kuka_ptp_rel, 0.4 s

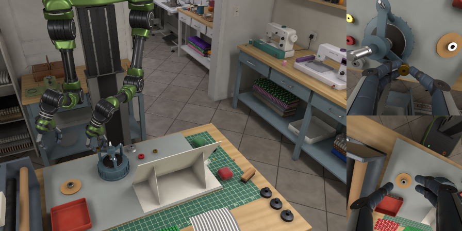R joints 21 3 122 -25 -92 -147, 451 -410 1085, -1 0 -100, -47 88 1, 45, tips 0 -32 145, 12 30 146, -12 30 146. L joints -42 23 80 26 -73 137, 477 -199 1002, -1 1 -100, 11 -99 -1, 14, tips 0 17 144, 12 -14 146, -12 -15 146. Torso joints 780. Base. Camera 1696 -335 1971, -76 35 -55, 42 91 0

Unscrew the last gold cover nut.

R: PTP_REL {A1 0.02, A2 0.08, A3 -0.15, A4 0.01, A5 0.04, A6 0.01}
R: GRIP(45.2)
L: PTP_REL {A1 -2.29, A2 -1.17, A3 1.71, A4 -13.43, A5 4.65, A6 21.53}
L: GRIP(0.3)
